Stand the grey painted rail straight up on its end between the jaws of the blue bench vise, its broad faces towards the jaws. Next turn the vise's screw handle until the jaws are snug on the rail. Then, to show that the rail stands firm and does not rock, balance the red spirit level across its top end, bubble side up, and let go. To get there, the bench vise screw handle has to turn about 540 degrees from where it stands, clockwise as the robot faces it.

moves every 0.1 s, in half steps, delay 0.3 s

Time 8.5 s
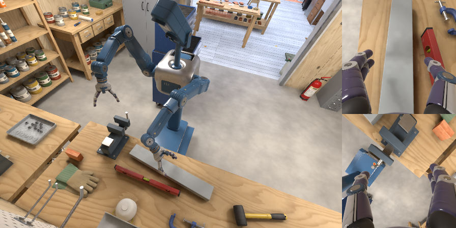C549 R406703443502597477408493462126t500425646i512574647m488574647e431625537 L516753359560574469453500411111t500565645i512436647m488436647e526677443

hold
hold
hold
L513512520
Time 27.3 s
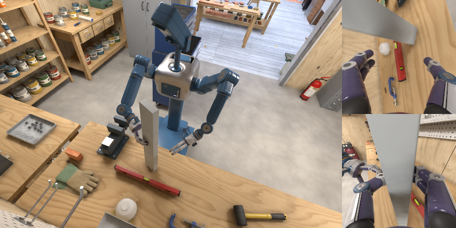C549 R484694369569518430428500430032t500476645i512525646m488525646e467646484 L524726372427560468539575553108t500564645i512438646m488438646e596641454

R504436510e478486474 L505444509e463468472
R504444507e477490469 L505450506e463470469
R504450507e477492469 L506454503e462472467
R504450507e479492468 L506456503e462472467
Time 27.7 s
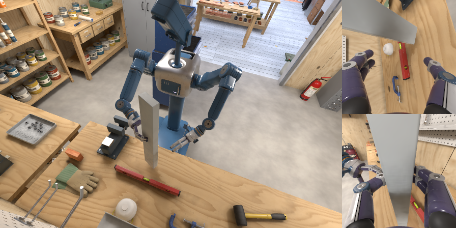C549 R484682369569518430428500430032t500476645i512525646m488525646e467636485 L524715372427560468539575553108t500564645i512438646m488438646e597632455

R504448510e477490469 L505452506e462470467
R505450512e479492468 L505452509e462472467
R505448512e479492468 L507452507e462472467
R505456509e476494465 L505460506e460474463
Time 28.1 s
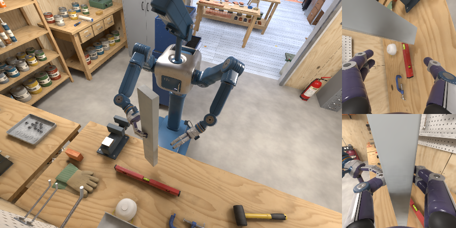C549 R484673368569518430428500430032t500476645i512525646m488525646e467627485 L524706371427561468539575553108t500564645i512438646m488438646e597623455

R505472509e475508464 L507476505e459486462
hold
hold
hold
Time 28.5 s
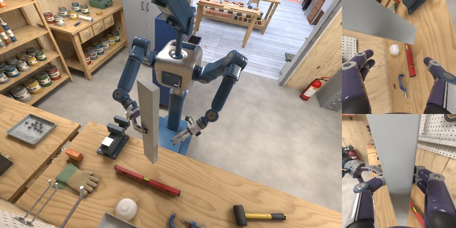C549 R484665369569518430428500430032t500476645i512525646m488525646e467618485 L524698372427560468539575553108t500564645i512438646m488438646e597614455

R504490510
hold
R501490513
R492490515499498499500
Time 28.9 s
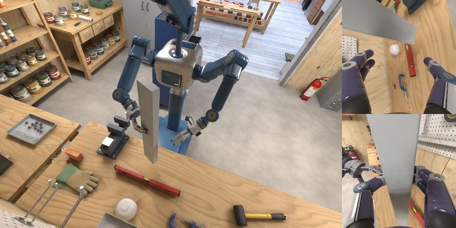C549 R484665368569518430428500430032t500476645i512525646m488525646e467616485 L524698371427561468539575553108t500564645i512438646m488438646e597612454

R479488525499496499500 L505496506
R463486534499494501500
R449480545499490501500
R436474557499488499500
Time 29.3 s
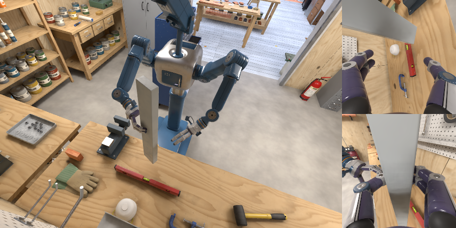C549 R483664369569517430429500430032t500476645i512525646m488525646e466616485 L524698371427560468539575553108t500564645i512438646m488438646e597612454

R427470568499484499500
R425468572500484500500
R425466575499482501500
R428462578497482500500
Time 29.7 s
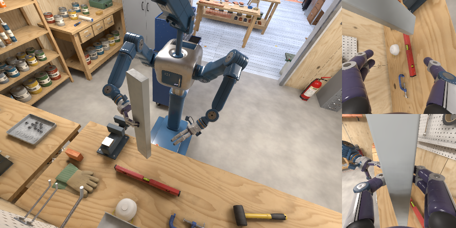C549 R472662378574517435434500425032t500476645i512525646m488525646e456614489 L524698372427560468539575553108t500564645i512438646m488438646e597612454

R430462578500484500500
R430462581500484500500
R432464582500484500500
R430468584500486500500
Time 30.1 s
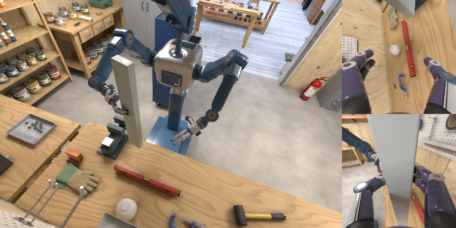C549 R454655394582517446445499417032t500476645i512525646m488525646e437612500 L524698372427560468539575553108t500564645i512438646m488438646e597612454

R432476582500488500500
R430486584500488500500
R430496584500488500500
R432504579500490500500
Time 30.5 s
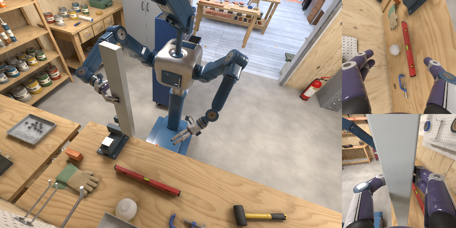C549 R442651407587517453453499412032t500476645i512525646m488525646e428613508 L524698372427560468539575553108t500564645i512438646m488438646e597612454

R438510574500490500500
R449512563500492500500
R464512552501494501500
R477506537
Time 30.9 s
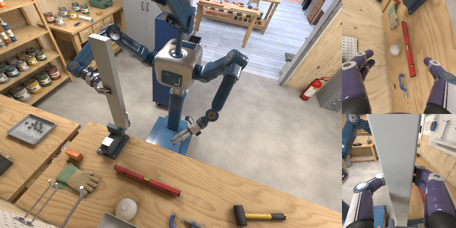C549 R428652422590516461460499408032t500476645i512525646m488525646e416617518 L524698372427560468539575553108t500564645i512438646m488438646e597612454

R489500526
R498496515501500499500
R501494510
hold
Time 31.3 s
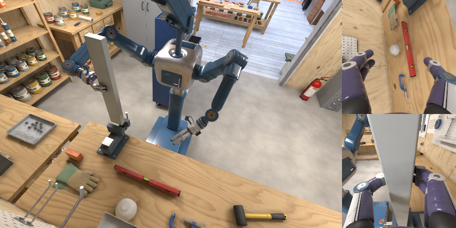C549 R420655431592517464464499407032t500476645i512525646m488525646e410622523 L524698372427561468539575553108t500564645i512438646m488438646e597612454

hold
hold
hold
R505492512
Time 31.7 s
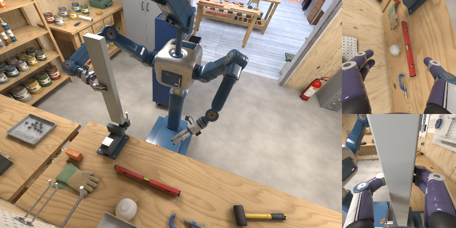C549 R420655431592517465465500406032t500476645i512525646m488525646e410622523 L524698372427561468539575553108t500564645i512438646m488438646e597612454

hold
hold
hold
R501496507
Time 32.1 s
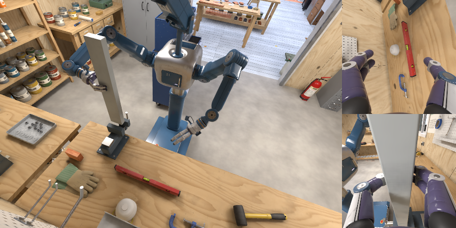C549 R420655431592517465465500406032t500476645i512525646m488525646e410622523 L524698372427561468539575553108t500564645i512438646m488438646e597612455

R501500504
R503510503500500500500
R503522503
R503534506
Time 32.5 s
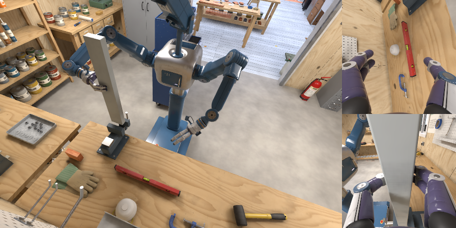C549 R420656431592517465465500406032t500476645i512525646m488525646e410622523 L524698372427561468539575553108t500564645i512438646m488438646e597612454

R501540507
R500542508
R500542508
R501540510
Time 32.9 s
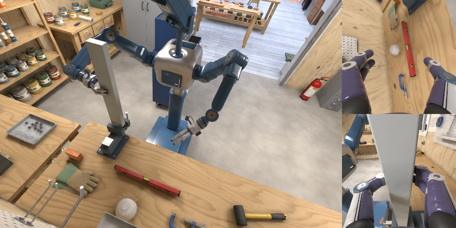C549 R420662430593517466465500406032t500476645i512525646m488525646e409624521 L524698372427561468539575553108t500564645i512438646m488438646e597612455

R502534509
R502524509
R501516510
R501508510
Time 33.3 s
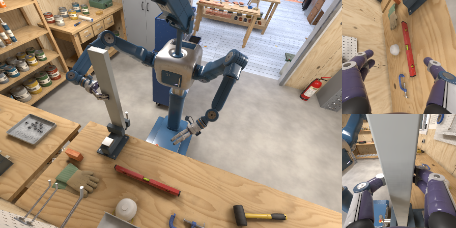C549 R420672430592517466465500406032t500476645i512525646m488525646e407627519 L524698372427561468539575553108t500564645i512438646m488438646e597612454

R501502510
hold
hold
hold
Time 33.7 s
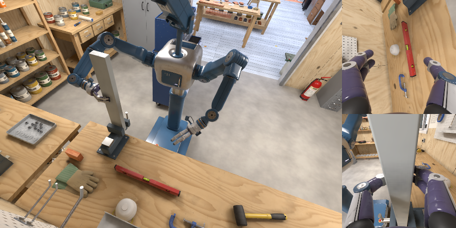C549 R420675430592516466465500406032t500476645i512525646m488525646e407629517 L524698372427560468539575553108t500564645i512438646m488438646e597612454

R498502507t500522492i500481494m500481494
Rt500508498i500493499m500493499
Rt500499500i500501500m500501500
Rt500497500i500503500m500503500
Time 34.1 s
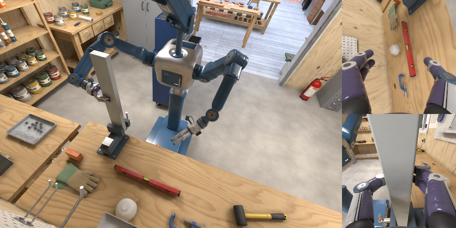C549 R420676430592517466465500406032t500476645i512525646m488525646e407629517 L524698372427560468539575553108t500564645i512438646m488438646e597612454

Rt500495500i500505500m500505500
Rt500485500i500514500m500514500
R500498506
Rt500491500i500508500m500508500
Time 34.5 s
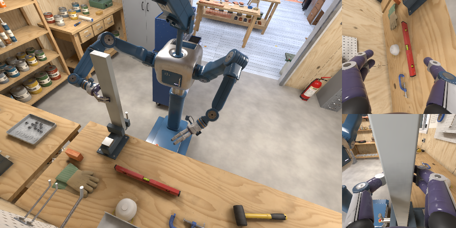C549 R420676430592517466465500406037t500473645i512527647m488528647e407629517 L524698372427560468539575553108t500564645i512438646m488438646e597612454

hold
hold
R498496507
R488496511
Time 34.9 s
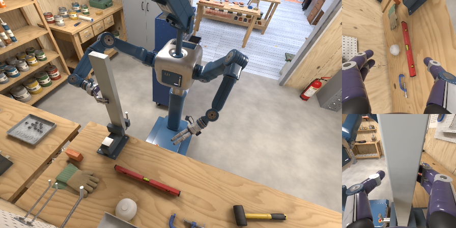C549 R420676430592517466465500406062t500460645i512539647m488539647e407629517 L524698372427560468539575553108t500564645i512438646m488438646e597612454

R477494516t500494500i500506500m500506500
R459492524t500482500i500518500m500517500
R448490532503502497500t500470500i500525500m500525500
R443502542508504488500t500471500i500528500m500528500
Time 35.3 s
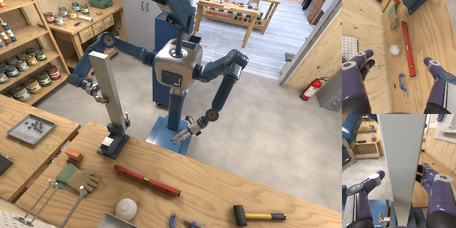C549 R419676431592517466465500406062t500460645i512539647m488539647e406630517 L524698372427560468539575553108t500564645i512438646m488438646e597612454

R447518549514508479500t500480499
R460536556521510467500t500492500i500511499m500511499
R472548564527512459500t500498500
R483552564529510454500
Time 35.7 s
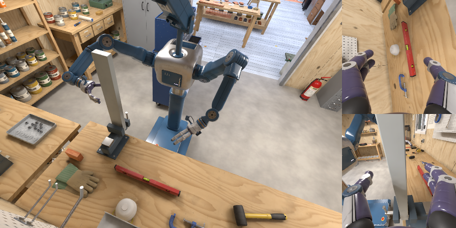C549 R408677437593511464464507407126t500427646i512571648m488571647e401636521 L524698372427560468539575553108t500564645i512438646m488438646e597612454

R492552565530510453500
R503548560530506453500
R510546558529504452500
R519542553529502452500
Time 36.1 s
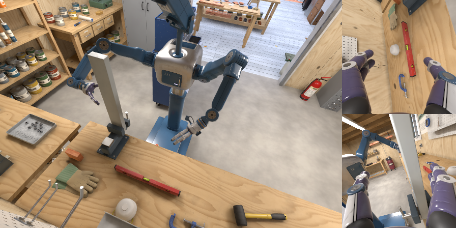C549 R403686447591493459463532412126t500425646i512574647m488574647e396644527 L524698372427560468539575553108t500564645i512438646m488438646e597612454

R526538549529500454500
R534534545529498454500
R538532544529496452500
R544532541529496452500
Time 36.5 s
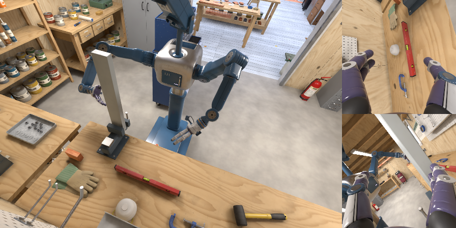C549 R406697457583469453481562424126t500425646i512574647m488574647e391656536 L524698372427560468539575553108t500564645i512438646m488438646e597612454

R549532539530496453500
R552532536530496453500
R552532533530498453500
R554532529531500455500
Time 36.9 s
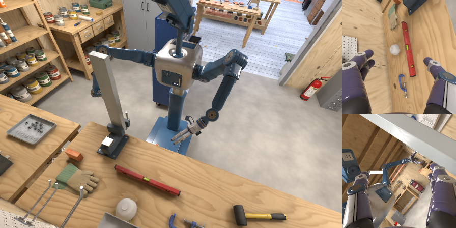C549 R414703463572454448504577436126t500425646i512574647m488574647e390661538 L524698372427560468539575553108t500564645i512438646m488438646e597612454

R554532526533500456500
R554536523537500458500
R553540519538502459500
R550544516540504460500
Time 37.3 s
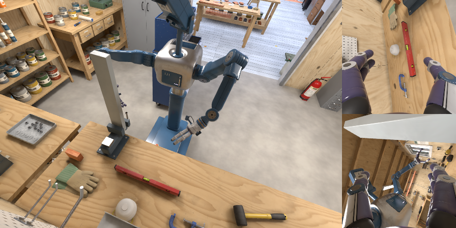C549 R424711468555444438531583453126t500425646i512574647m488574647e389666536 L524698372427560468539575553108t500564645i512438646m488438646e597612454

R550548513541506462500
R549552509544506465500
R549556506547504468500
R547558503546504471500
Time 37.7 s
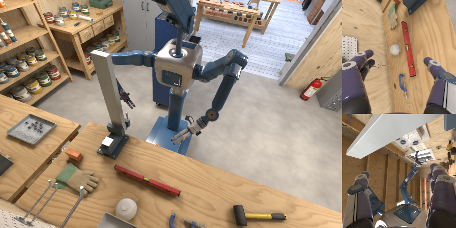C549 R434720470537449422555580474126t500425646i512574647m488574647e390672529 L524698372427560468539575553108t500564645i512438646m488438646e597612454

R544560500546504471500
R545562496548504469500
R547564492549504471500
R549568488549502471500
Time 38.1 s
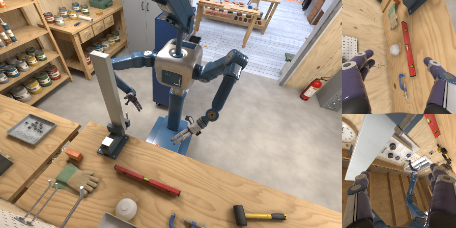C549 R444732470524470408572570496126t500425646i512574647m488574647e393679518 L524698372427560468539575553108t500564645i512438646m488438646e597612454

R546566485548504472500
R542562480545506475500
R539556480545508478500
R529542484533506483500
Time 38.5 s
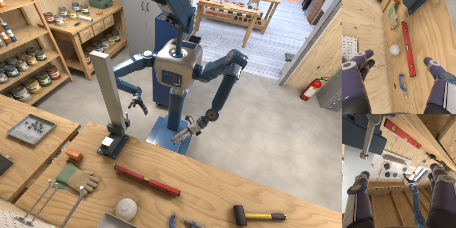C549 R454749467518502402586548516126t500425646i512574647m488574647e405686496 L524698372427560468539575553108t500564645i512438646m488438646e597612454

R519526488523506490500
R509512495512504495500
hold
hold
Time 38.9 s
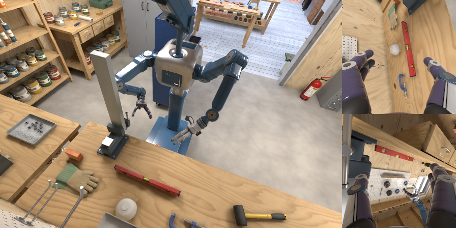C549 R460758463515522404592532522126t500425646i512574647m488574647e418686482 L524698372427560468539575553108t500564645i512438646m488438646e597612455

hold
hold
hold
R501502504
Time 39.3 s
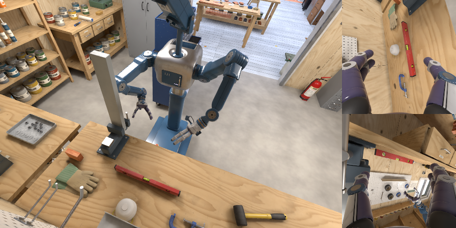C549 R460759462514525404593530521126t500425646i512574647m488574647e423685478 L524698372427560468539575553108t500564645i512438646m488438646e597612454

R500504503
hold
hold
hold
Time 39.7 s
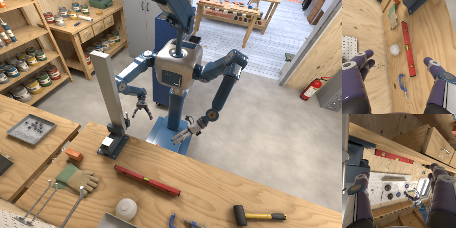C549 R460759462514525404593530521126t500425646i512574647m488574647e422685478 L524698372427560468539575553108t500564645i512438646m488438646e597612454

hold
hold
hold
hold
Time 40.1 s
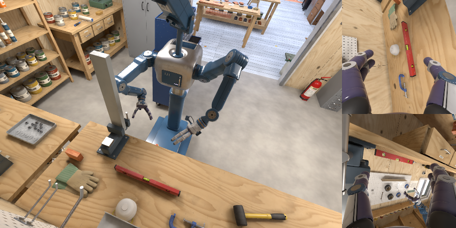C549 R460759462514525404593530522126t500425646i512574647m488574647e423685478 L524698372427560468539575553108t500564645i512438646m488438646e597612454

hold
hold
R497498494
R494496481500498500500
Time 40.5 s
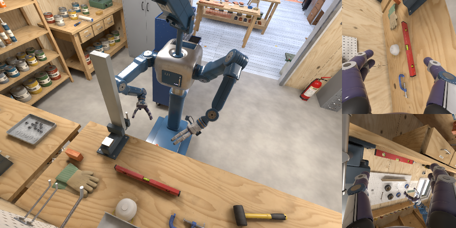C549 R460759462514525404593530521126t500425646i512574647m488574647e423685478 L524698372427560468539575553108t500564645i512438646m488438646e597612454

R487492466
R480488461
R468480475497498503500
R455476495494498503500
R439480516
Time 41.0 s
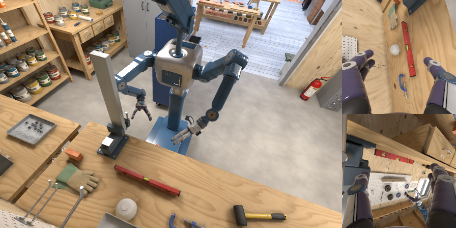C549 R459759457514525404593530522126t500425646i512574647m488574647e422681478 L524698372427560468539575553108t500564645i512438646m488438646e597612454

R432492527
R428508531503500500500
R431526531506500497500t500494497
R441546527512502495500t500493497
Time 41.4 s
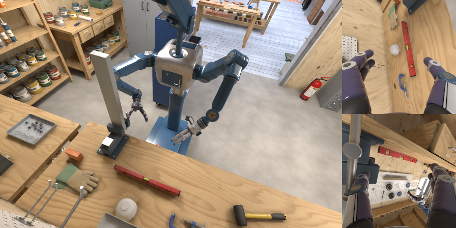C549 R449755455515523404592532522126t500429647i512574647m488574647e403672497 L524698372427560468539575553108t500564645i512438646m488438646e597612454

R454560521516502494500t500493497
R478568512517502492500t500494497
R500572503517500492500
R526568495517500492500
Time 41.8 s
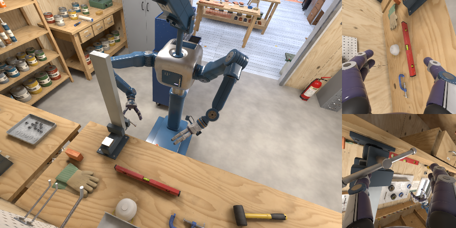C549 R437761459515527405592530524126t500427646i512574647m488574647e394673515 L524697372427560468539575553108t500564645i512438646m488438646e597612454

R544556489514502492500
R560540483512502495500t500503501
R573524479507500496500t500506503
R579502476501498499500t500508504
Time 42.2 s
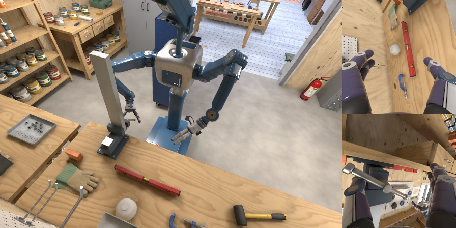C549 R437772459516536408593525526126t500420643i512574647m488574647e400678503 L524698372427560468539575553108t500564645i512438646m488438646e597612454

R579482476496498501500t500510505
R570460479490498504500t500511505
R557442482487498507500t500510505
R537432490484498509500t500509504
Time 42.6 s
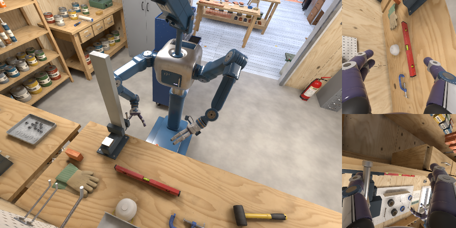C549 R450778454516540410594521526126t500419642i512574647m488574647e421683479 L523698372427561468539575553108t500564645i512438646m488438646e597612455

R516428496483498511500
R488430505481498509500
R464438511484498509500t500497499
R447454519487498507500t500494498
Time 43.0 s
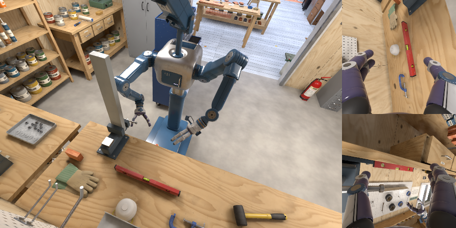C549 R458768450515533407594524524126t500429647i512574647m488574647e430680473 L524698372427560468539575553108t500564645i512438646m488438646e597612455

R435468524t500491497
R429488530t500490496
R427508533501500501500t500489496
R429530530507500499500t500488495
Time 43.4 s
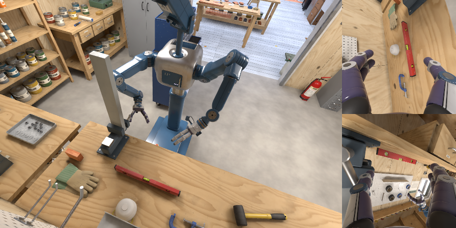C549 R453756451515524404593531522123t500434649i512574647m488574647e416673482 L524698372427560468539575553108t500564645i512438646m488438646e597612454

R440544526510500496500t500489495
R457560521516500494500t500491495
R475572515517500492500t500493496
R501572504519502491500
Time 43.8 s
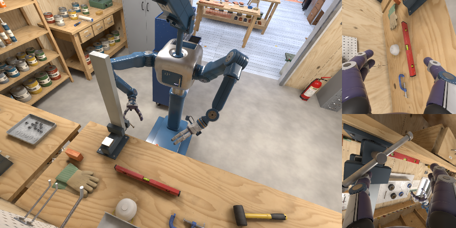C549 R440756456515524404592532522126t500428647i512574647m488574647e397671509 L524698372427560468539575553108t500564645i512438646m488438646e597612454

R523568495517502492500t500499500
R537556490516500494500t500502501
R549542488512500495500t500505503
R553524486507500496500t500508504
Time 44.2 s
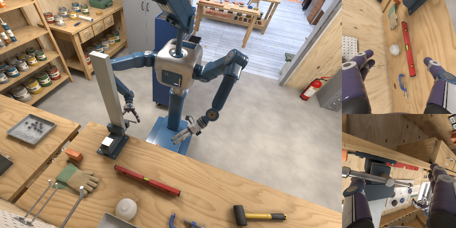C549 R435769457516533407593526525126t500418642i512574647m488574647e398675506 L524698372427560468539575553108t500564645i512438646m488438646e597612454

R556514487t500510505
R553502486t500513506
R556494487t500514507
R554484488497498503500t500513506
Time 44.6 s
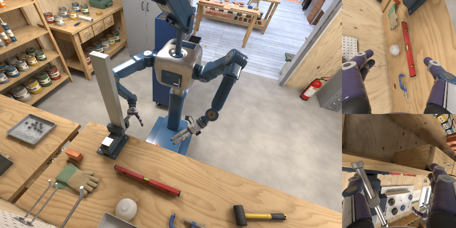C549 R442778455516540410594522526126t500415640i512574647m488574647e410681489 L524698372427561468539575553108t500564645i512438646m488438646e597612454

R551478491496498504500t500511505
R540478493496498504500t500510504
R531480496496496504500
R527482497
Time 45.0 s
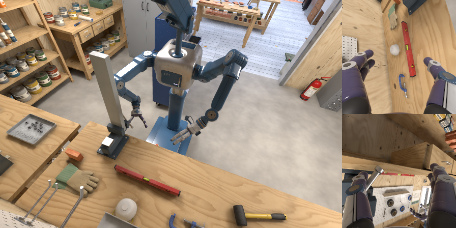C549 R451777451516539409594521526126t500423645i512574647m488574647e422683478 L524698372427561468539575553108t500564645i512438646m488438646e597612455

Rt500512505
R524486500
R523488498498494513500t500513505
R521488499t500514506
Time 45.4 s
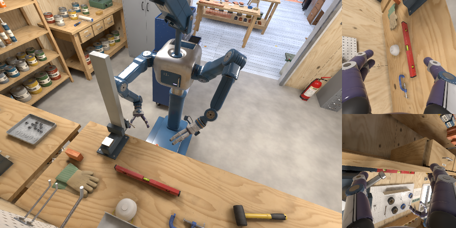C549 R454775450516537408595518524126t500422644i512574647m488574647e427683475 L522698372428561468539575553108t500564645i512438646m488438646e597612455

Rt500515506
Rt500515506 L515500502t500493500i500507500m500507500
R517492501t500516506 L511506498501498499500t500487500i500513500m500513500
R513498505502494514500 L506516489504496496500i500513500m500513500
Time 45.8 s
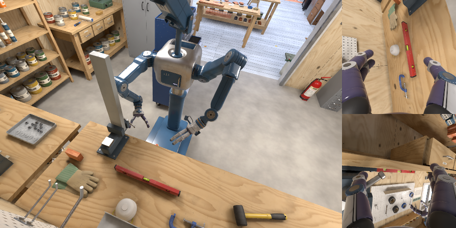C549 R454775450516536408596517523126t500422644i512574647m488574647e427683475 L523698372427561468539575553108t500564645i512438646m488438646e597612455

R508504514504494513500t500517506 L494534476509492492500t500492500i500513500m500513500
R506508527504494510500 L483552464510490488500t500496500i500513500m500513500
R508510544504496507500 L469568452512486486500t500496500i500513500m500513500
R508512558t500504501 L457578447510484485500t500494500i500511500m500511500
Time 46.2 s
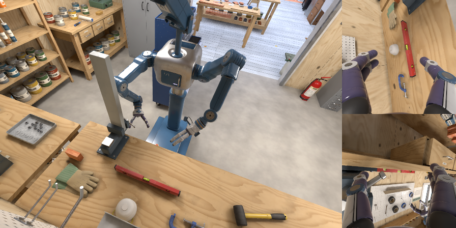C549 R454775450516536408595518524126t500424645i512574647m488574647e426683476 L522699370429562468540574555087t500553645i512448646m488448646e594613453

R513510564503498503500t500494498 L450582449509484486500t500491500i500505500m500505500
R517504563t500488496 L447584451508484488500t500490500i500504500m500504500
R518500549t500488496 L449582454506482492500t500489500
R514498536 L451586456503482494500t500497500i500504500m500504500
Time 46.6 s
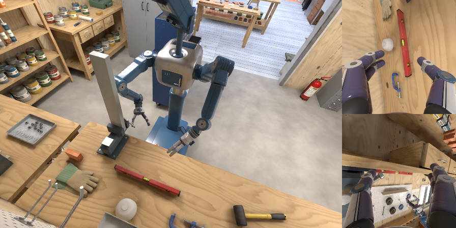C549 R455777458517539409594520526119t500438650i512574647m488574647e422686479 L517713361438571468541565564068t500548645i512463646m488463646e575618444

R509498519 L451586458499482496500t500488498i500511498m500511498
L449586463497482497500t500496500i500502500m500502500
L450578470496482498500t500488498i500507499m500507499
L460568477496484501500t500503501i500495501m500495501
